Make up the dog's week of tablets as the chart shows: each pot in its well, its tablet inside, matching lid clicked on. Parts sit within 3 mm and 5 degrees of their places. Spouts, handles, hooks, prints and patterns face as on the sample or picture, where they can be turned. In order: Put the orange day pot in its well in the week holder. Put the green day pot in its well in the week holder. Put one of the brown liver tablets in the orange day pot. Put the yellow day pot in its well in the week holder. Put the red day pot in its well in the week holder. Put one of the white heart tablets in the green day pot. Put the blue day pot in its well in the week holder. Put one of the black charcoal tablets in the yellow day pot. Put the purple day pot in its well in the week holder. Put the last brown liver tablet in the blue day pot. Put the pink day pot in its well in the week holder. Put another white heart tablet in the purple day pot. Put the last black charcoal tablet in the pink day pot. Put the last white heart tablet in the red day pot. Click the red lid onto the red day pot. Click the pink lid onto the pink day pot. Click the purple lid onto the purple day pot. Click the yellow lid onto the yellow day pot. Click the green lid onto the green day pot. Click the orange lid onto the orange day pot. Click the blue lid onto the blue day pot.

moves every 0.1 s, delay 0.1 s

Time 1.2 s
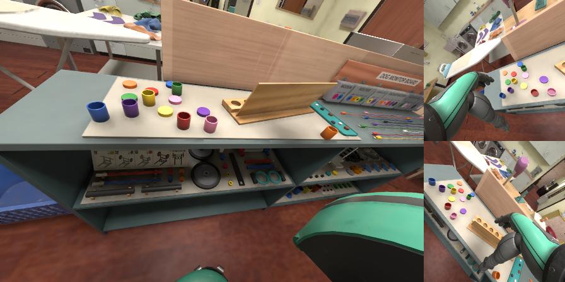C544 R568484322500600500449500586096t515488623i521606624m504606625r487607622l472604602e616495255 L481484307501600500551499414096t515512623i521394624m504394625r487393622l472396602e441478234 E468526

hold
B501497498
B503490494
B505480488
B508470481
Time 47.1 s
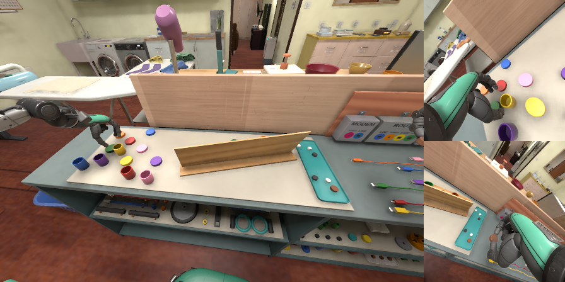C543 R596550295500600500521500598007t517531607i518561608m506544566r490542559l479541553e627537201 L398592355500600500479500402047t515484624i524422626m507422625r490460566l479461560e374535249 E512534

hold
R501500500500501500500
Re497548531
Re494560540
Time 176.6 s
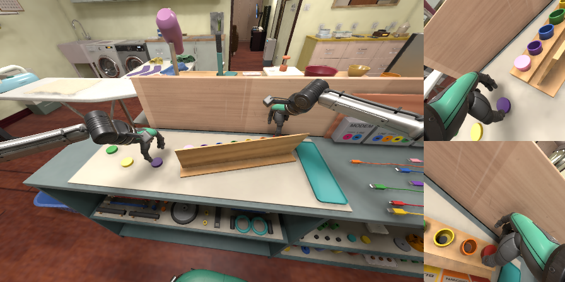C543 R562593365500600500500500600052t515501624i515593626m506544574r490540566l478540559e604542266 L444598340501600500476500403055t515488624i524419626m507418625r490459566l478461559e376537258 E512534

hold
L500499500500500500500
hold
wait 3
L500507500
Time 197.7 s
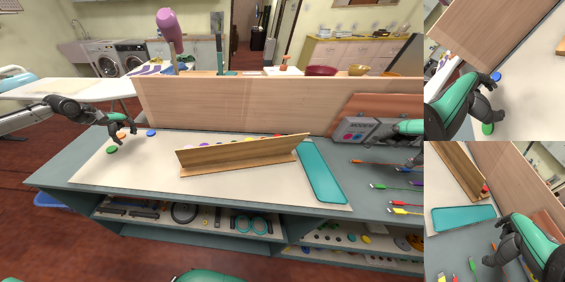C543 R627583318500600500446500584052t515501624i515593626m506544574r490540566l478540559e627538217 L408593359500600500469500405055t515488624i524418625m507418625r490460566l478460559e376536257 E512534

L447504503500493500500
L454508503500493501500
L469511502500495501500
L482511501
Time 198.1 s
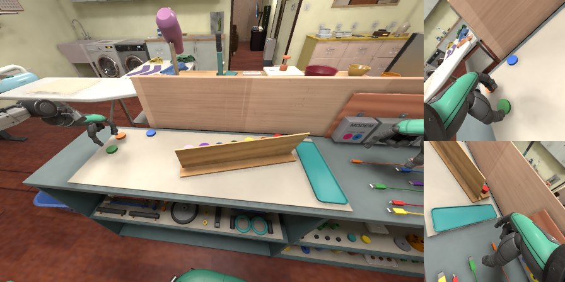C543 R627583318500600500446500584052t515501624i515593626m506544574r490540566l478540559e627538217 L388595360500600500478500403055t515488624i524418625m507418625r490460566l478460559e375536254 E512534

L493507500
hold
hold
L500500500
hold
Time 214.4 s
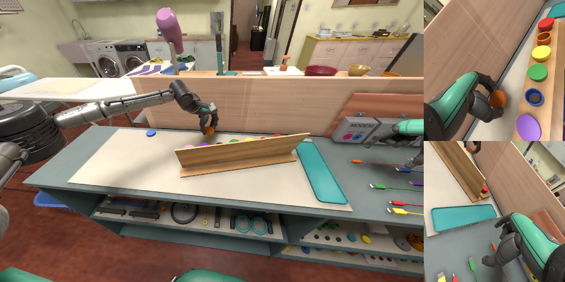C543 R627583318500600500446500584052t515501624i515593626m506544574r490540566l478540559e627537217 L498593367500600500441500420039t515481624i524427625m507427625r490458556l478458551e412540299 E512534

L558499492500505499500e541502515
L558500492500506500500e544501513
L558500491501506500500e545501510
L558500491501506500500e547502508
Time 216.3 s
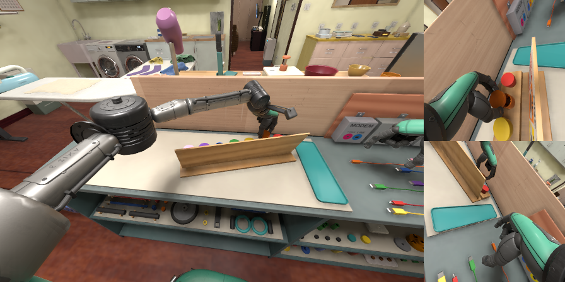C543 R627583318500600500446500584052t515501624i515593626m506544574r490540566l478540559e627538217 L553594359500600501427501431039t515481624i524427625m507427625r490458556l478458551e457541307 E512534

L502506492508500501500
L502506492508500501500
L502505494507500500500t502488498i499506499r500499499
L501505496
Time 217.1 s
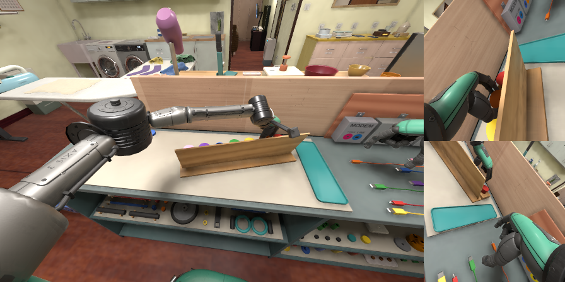C543 R627583318500600500446500584052t515501624i515593626m506544574r490540566l478540559e627538217 L553598356499599515427510432039t516481624i524427625m507427625r490457556l478458551e455542307 E512534

L500503503493500500500
L500503502489500500500e508499499
L500503501489500500500
L500501500493500500500t500488498
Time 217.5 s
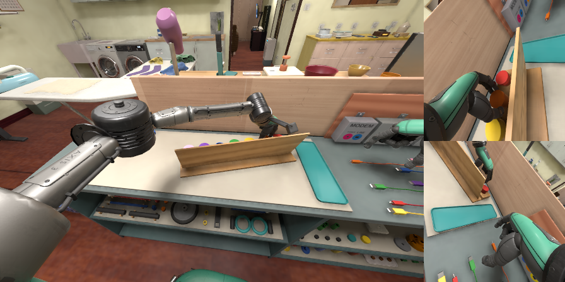C543 R627583318500600500446500584052t515501624i515593626m506544574r490540566l478540559e627538217 L553599357499600506427504431039t516481624i524427625m507427625r490457556l478458551e457543306 E512534

hold
hold
hold
hold
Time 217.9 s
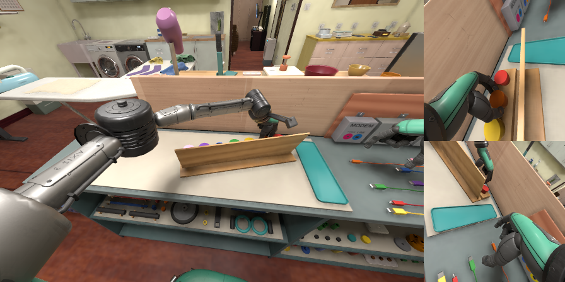C543 R627583318500600500446500584052t515501624i515593626m506544574r490540566l478540559e627537217 L553600357499600500427499431039t515481624i524427625m507427625r490457556l478458551e459543306 E512534

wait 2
L500500500500502500500t500494499i499503499m500503499
Lt501500500i500501500m500501500
L499499500t500501500i500499500m500499500
L499499500500501500500t500501500i500498500m500498500
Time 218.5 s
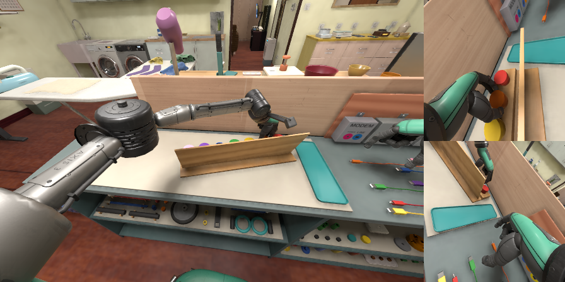C543 R627583318500600500446500584052t515501624i515593626m506544574r490540566l478540559e627537217 L554600357499600500426499433041t515482624i524427625m507427625r490457556l478458551e458543306 E512534

L500498500t500502500i500497500m500497500
L500495500t500502500i500497500m500497500
L500490500t500504500i500495500m500495500r500501504l500501502
L498487498500500499500l501502505
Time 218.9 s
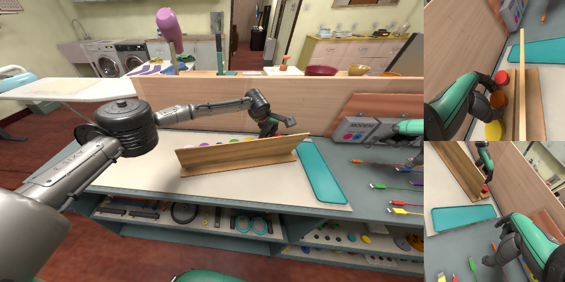C543 R627583318500600500446500584052t515501624i515593626m506544574r490540566l478540559e627537217 L553599357499600500425499433046t515484624i524424625m507423625r490457556l478458551e458543306 E512534

L488490489t500502500r500502507l500501504
L478497480
L481507483r500499503l500500502
L491514492r500500502
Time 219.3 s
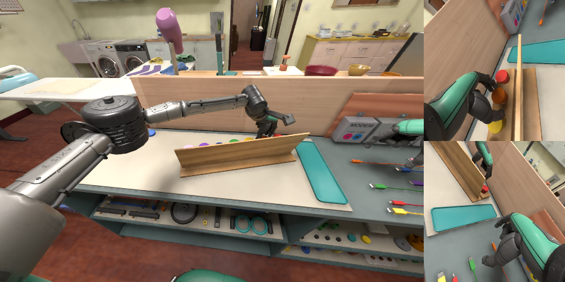C543 R627583318500600500446500584052t515501624i515593626m506544574r490540566l478540559e627537217 L549595353500600500425500433052t515487624i524420625m507420625r490459562l478460555e451541307 E512534

L499518498r500500502
L500520500l500500502e502505499
L499519500i500498501r500500502
L498516499i500497501m500498502
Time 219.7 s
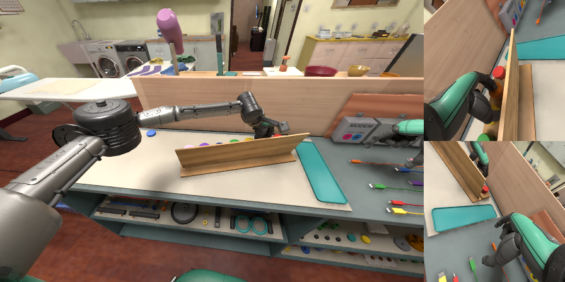C542 R627583318500600500446500584052t515501624i515593626m506544574r490540566l478540559e627538218 L548598352502600502426503433051t515487624i524422624m506421624r490459565l478460557e448543308 E512534

L498504500m500497502r500501501l501500501
L498491500t500501500i500495501m500496502
L499481500
L500474500499498501500i500498500l500501501
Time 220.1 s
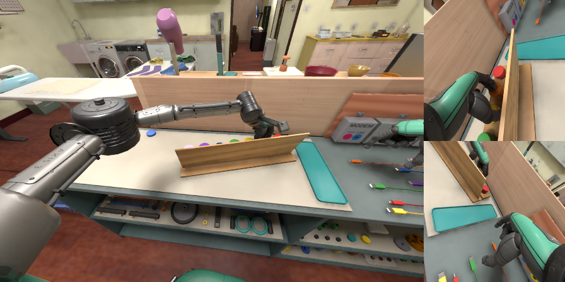C543 R627583318500600500446500584052t515501624i515593626m506544574r490540566l478540559e627538217 L547597351501600501426501433054t515487624i524419625m506419626r490460566l479460559e448542307 E512534

L499474499499492500500i500501500m500500499
L498474498499485499500m500501499
L498472499500481498500e502481500
L497470499500479498500
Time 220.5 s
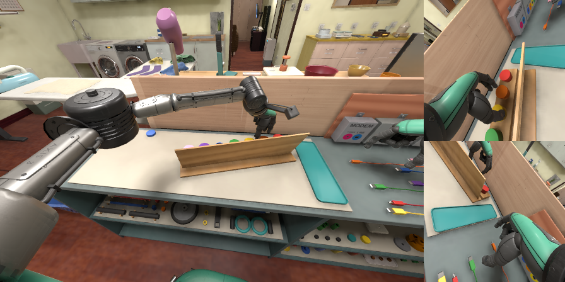C543 R627583318500600500446500584052t515501624i515593626m506544574r490540566l478540559e627538217 L547587351501600500433501426056t515488624i524418626m506418625r490460566l478461560e448537308 E512534

L497468499500479498500
L496468498500480498500
L494469498500480499500
L492471497500480499500
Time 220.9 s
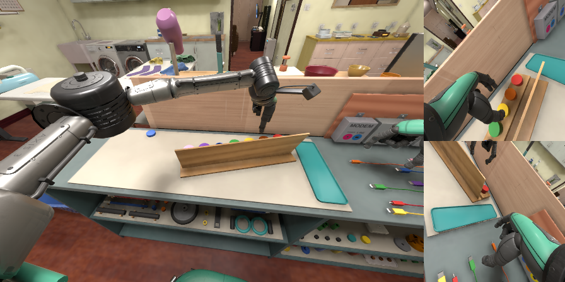C543 R627583318500600500446500584052t515501624i515593626m506544574r490540566l478540559e627538217 L545574351504600501457502410055t515488624i524418626m506418625r490460566l478461560e449530307 E512534

L487474495500480498500
L480477493500480498500e493483498
L466483488500481499500
L454487483500483499500
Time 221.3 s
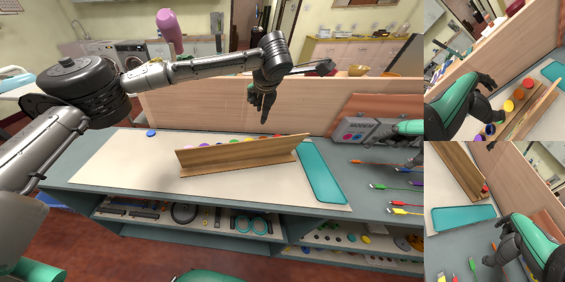C543 R627583318500600500446500584052t515501624i515593626m506544574r490540566l478540559e627538217 L540564349506600502485503401055t515488624i524418626m506418625r490460566l478461560e449524307 E512534

L445494481499485499500
L443499481499487499500
L443502480499488499500e452499490
L443502481499488499500
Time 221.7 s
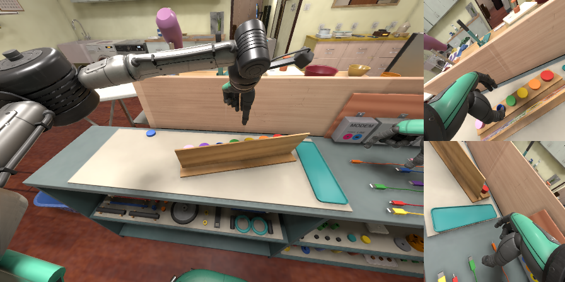C543 R627583318500600500446500584052t515501624i515593626m506544574r490540566l478540559e627538217 L520560342508600504507504400055t515488624i524418626m506418625r490460566l478461560e433522305 E512534

L442501483499488500500
L442501488499488500500
L442501499499489500500
L443502511499489500500
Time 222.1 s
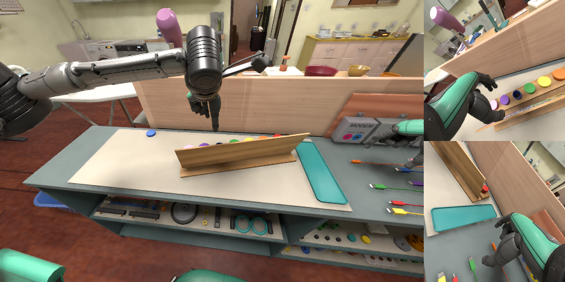C543 R627583318500600500446500584052t515501624i515593626m506544574r490540566l478540559e627538217 L497561336509599506524504403055t515488624i524418626m506418625r490460566l478461560e414523299 E512534

L446502523499490500500e466506478
L450501531499492500500e473504480
L452500536499492500500e478505483
L453500537500492500500e483505486
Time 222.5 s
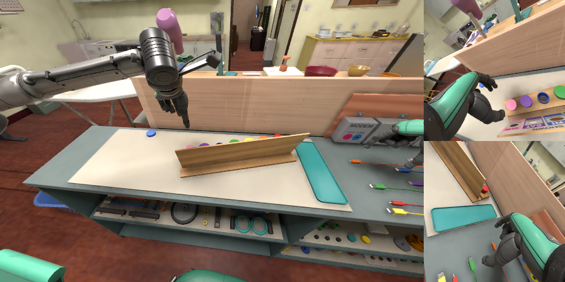C543 R627583318500600500446500584052t515501624i515593626m506544574r490540566l478540559e627538217 L475561344509599506537502407055t515488624i524418626m506418625r490460566l478461560e400526290 E512534

L453500537500492499500e488504489
L453500537501492499500e491503491
L453500537501492500500e493501493
L453500537501492500500
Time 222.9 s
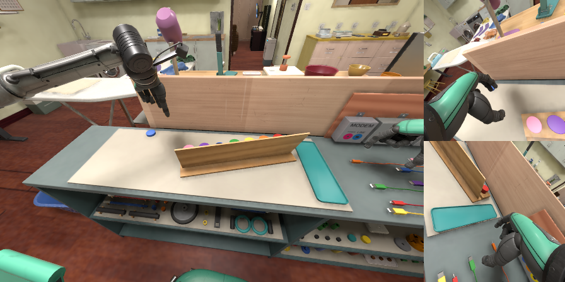C543 R627583318500600500446500584052t515501624i515593626m506544574r490540566l478540559e627538217 L456561359510599506547501412055t515488624i524418626m506418625r490460566l478461560e394528285 E512534

L454500537500492500500
L454500537501492500500
L455504536501491500500
L456509535501490499500
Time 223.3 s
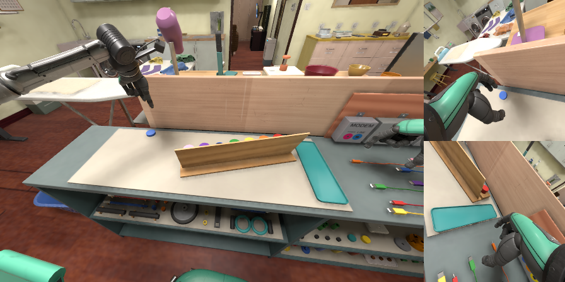C543 R627583318500600500446500584052t515501624i515593626m506544574r490540566l478540559e627537217 L437561374509599507557501418055t515488624i524418626m506418625r490460566l478461560e393528285 E512534

L464524529501491499500
L473540522501492500500
L486553512501493500500e503512504
L495557505501494500500
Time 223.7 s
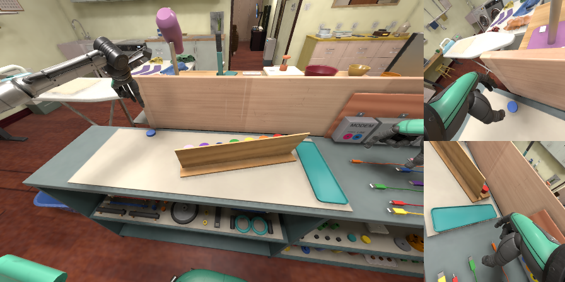C543 R627583318500600500446500584052t515501624i515593626m506544574r490540566l478540559e627537217 L422570386510599509567500426055t515488624i524418626m506418625r490460566l478461560e395532287 E512534

L500554500501494500500
L501548499500495500500
L500535500500496500500
L500523500
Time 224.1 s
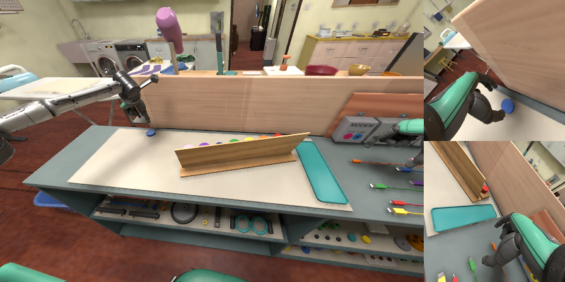C543 R627583318500600500446500584052t515501624i515593626m506544574r490540566l478540559e627537217 L421592388509599510573500432055t515488624i524418626m506418625r490460566l478461560e397537289 E512534

L500510500
L500504499
hold
hold
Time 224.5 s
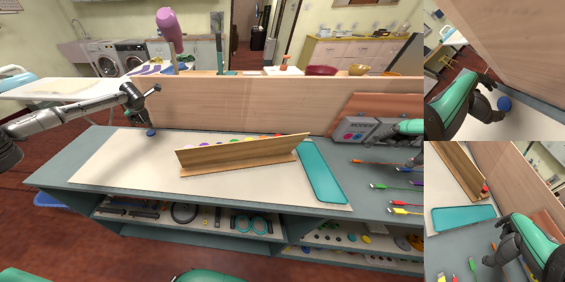C543 R627583318500600500446500584052t515501624i515593626m506544574r490540566l478540559e627537217 L421598388509599510574500433055t515488624i524418626m506418625r490460566l478461560e398539289 E512534

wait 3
L501506499
L501514498500499499500
L501523498
L501525499t500497500i500503500m500503500e503505502
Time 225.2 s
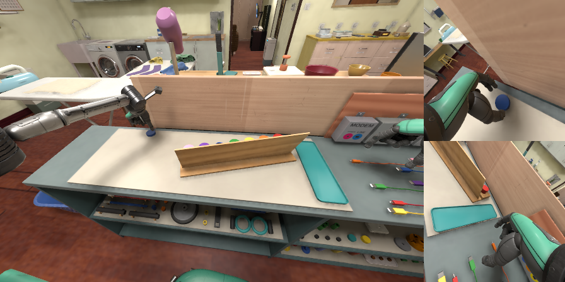C543 R627583318500600500446500584052t515501624i515593626m506544574r490540566l478540559e627537217 L421602387510599510575499433055t515488624i524418626m506418625r490460566l478461560e398540290 E512534

L501522499t500495500i500505500m500505500
L501514500i500505500m500505500
L500507499t500496500i500505500m500505500
Lt500496500i500506500m500505500
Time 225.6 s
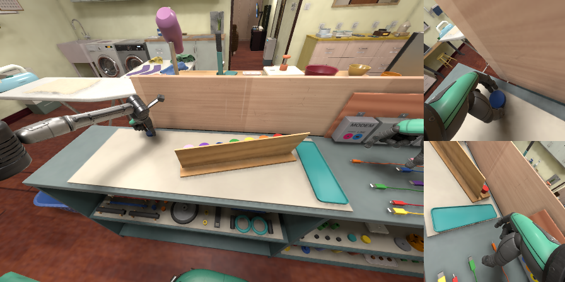C543 R627583318500600500446500584052t515501624i515593626m506544574r490540566l478540559e627537217 L421610387510599510575499433046t515484624i524423626m506423625r490460566l478461560e399542290 E512534

Lt500496500i500506500m500505500
Lt499501500i500506500m500501500
L500500500t500497499i500502499m500501499
L500499500t500491499i499502499m500502499r500499498l501499498
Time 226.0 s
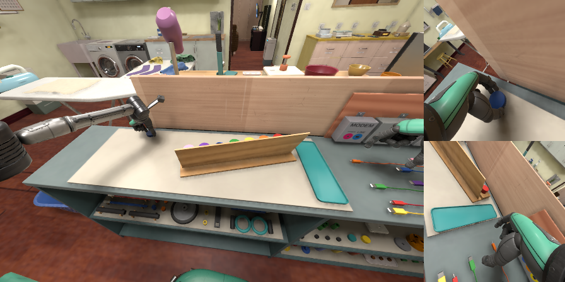C543 R627583318500600500446500584052t515501624i515593626m506544574r490540566l478540559e627537217 L421610387510599510575499434042t515484625i524428626m506426625r490460566l478461560e399542290 E512534

L500491500t501485498i499503499m500505499r500500497
L501480500t501487498i499505499r500500497l501499497
L503465499501501500500i500507499m500507499r500500497
L507456497500503500500m500507498r500500497l500500498
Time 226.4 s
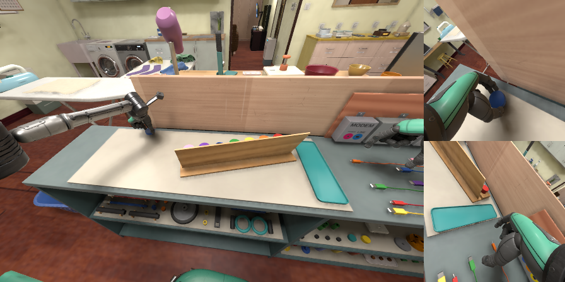C543 R627583318500600500446500584052t515501624i515593626m506544574r490540566l478540559e627537217 L422605387510599510575499433040t515481624i524427625m506426625r490460564l479460557e398541290 E512534

L513463494500507500500r500500497l500500498
L520477492500512500500i499506499r500500497l500500498
L526492490500516500500e495494496
L530497489500518500500t501488498r500499497l500499498
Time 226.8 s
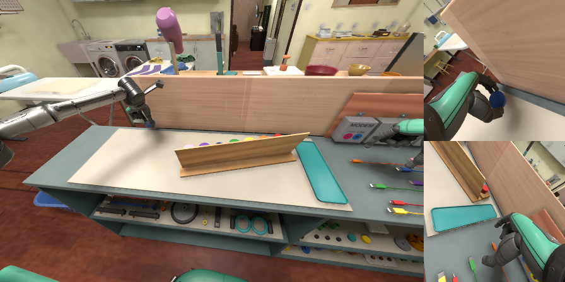C543 R627583318500600500446500584052t515501624i515593626m506544574r490540566l478540559e627537217 L428592385511599509566500425039t515482624i524428625m506427625r490460560l479460555e395538288 E512534

L533500487499519500500
L535500486499520500500
L535500487500520499500r500499498l500499498
L535501486500520499500
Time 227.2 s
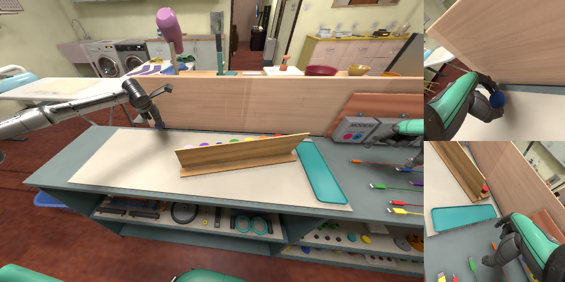C543 R627583318500600500446500584052t515501624i515593626m506544574r490540566l478540559e627537217 L441592379512599506543500410039t515482624i524428625m506427625r490459558l478459553e394537286 E512534

L535501486500520500500
L535500486500520500500r499499499
L535500487500519500500e502498502
L535500487500519499500e504497504
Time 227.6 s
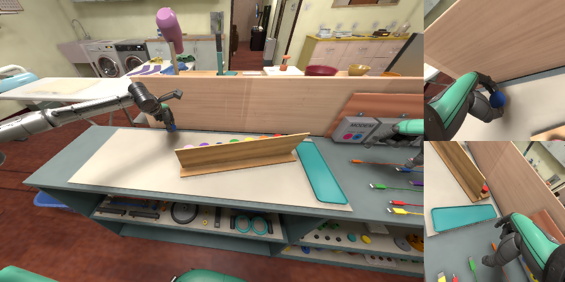C543 R627583318500600500446500584052t515501624i515593626m506544574r490540566l478540559e627537217 L455592373513599502517500401039t515482624i524428625m506427625r490458556l478458551e394538286 E512534

L535500487500520499500
L535501486499520500500
L535500486500520500500
L535500486500519500500
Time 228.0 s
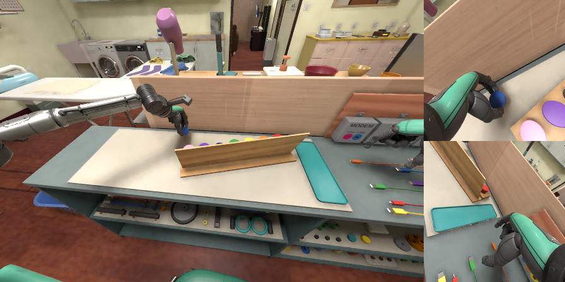C543 R627583318500600500446500584052t515501624i515593626m506544574r490540566l478540559e627538217 L470593368513599498489500401039t515482624i524428625m506427625r490458556l478458551e395537288 E512534

L535500486500519499500
L536500486500520499500
L535500487500520500500e512498510
L535500487500519500500
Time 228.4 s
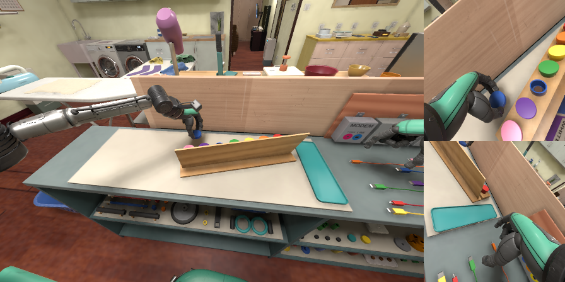C543 R627583318500600500446500584052t515501624i515593626m506544574r490540566l478540559e627538217 L484593362513599495462500408039t515482624i524428625m506427625r490458556l478458551e399538291 E512534

L535500487500519500500
L535500486499519500500
L532500487500518500500
L528500489500516499500
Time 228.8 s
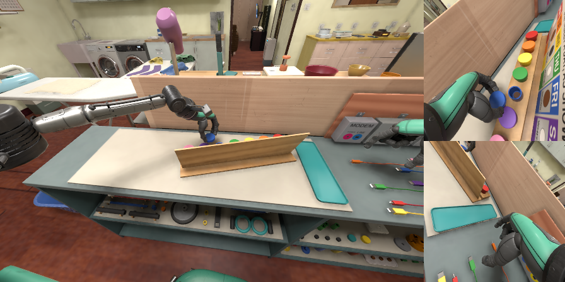C543 R627583318500600500446500584052t515501624i515593626m506544574r490540566l478540559e627538217 L498593356510599491438499421039t515482624i524428625m506427625r490458556l478458551e405538295 E512534

L520500492500511499500
L513500495500507500500
L506500498500503500500
hold
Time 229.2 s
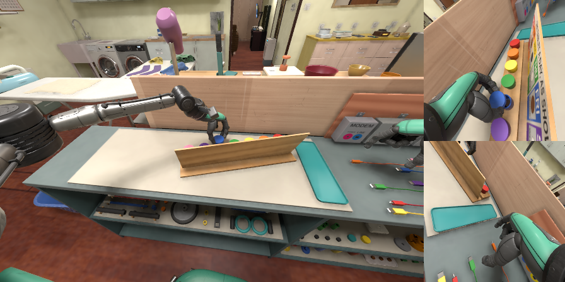C543 R627583318500600500446500584052t515501624i515593626m506544574r490540566l478540559e627538217 L506593353509599490427500431039t515482624i524428625m506427625r490458556l478458551e410540298 E512534

hold
hold
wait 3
L500500497502500500500
L501502495504500501500t502488498r500499500
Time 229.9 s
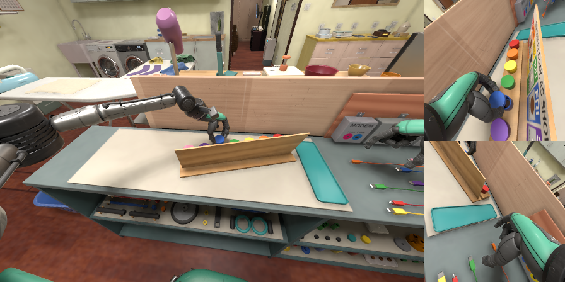C543 R627583318500600500446500584052t515501624i515593626m506544574r490540566l478540559e627538217 L506593353510599490427500431039t515482624i524428625m506427625r490458556l478458551e411540298 E512534

L501504493506500502500e496496498
L502505491507500502500
L502505491507500502500
L502505493506500502500
